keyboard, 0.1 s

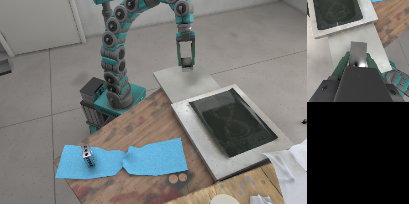R 147 623 807, 8 86 -51, -100 8 -2, 51. Camera 1508, -1 74 67, 100 1 0

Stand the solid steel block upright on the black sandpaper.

> d6 r2 s12 e3 l4 x10
